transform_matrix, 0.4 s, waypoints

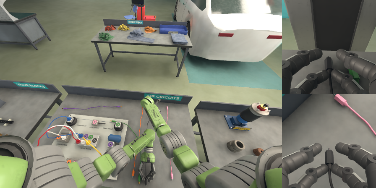R 579 -112 73, 29 -34 -89, -76 -65 0, 19, tips 19 -17 147, 18 18 147, -18 10 147, -18 -9 147. L 105 -32 39, -92 7 -39, 8 100 0, 19, tips 18 17 147, 18 -18 147, -18 -7 146, -18 11 148. Base. Camera 109 2 888, 63 2 -78, 3 -100 0
right matrix: 0.579 -0.760 0.294 0.579 -0.680 -0.650 -0.340 -0.112 0.449 -0.003 -0.894 0.073; gripper: 0.019; thumb: 0.019 -0.017 0.147; index: 0.018 0.018 0.147; middle: -0.018 0.010 0.147; ring: -0.018 -0.009 0.147
left matrix: -0.390 0.075 -0.918 0.105 0.029 0.997 0.070 -0.032 0.921 0.001 -0.391 0.039; gripper: 0.019; thumb: 0.018 0.017 0.147; index: 0.018 -0.018 0.147; middle: -0.018 -0.007 0.146; ring: -0.018 0.011 0.148
base: 0.000 0.000 0.000

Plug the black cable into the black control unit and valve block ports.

right matrix: 0.580 -0.760 0.294 0.579 -0.681 -0.650 -0.339 -0.112 0.448 -0.003 -0.894 0.072; middle: -0.022 0.004 0.144; ring: -0.020 -0.002 0.144
left matrix: -0.381 0.076 -0.921 0.106 0.021 0.997 0.074 -0.033 0.924 0.008 -0.382 0.033; thumb: 0.018 0.018 0.147; middle: -0.016 0.002 0.141; ring: -0.021 0.003 0.145
